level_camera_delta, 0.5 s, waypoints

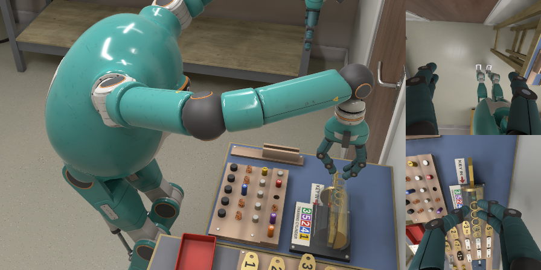R 309 823 849, 4 100 -1, 97 -4 -25, 13, tips 0 -15 146, 12 15 146, -12 14 147. L 315 771 1367, 0 100 0, -22 0 -98, 126, tips 0 75 145, 12 -74 147, -12 -74 147. Base. Camera 974, 0 65 76, 100 0 0

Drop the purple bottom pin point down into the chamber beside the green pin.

R496492500500500500502t500499500i500500500m500501500
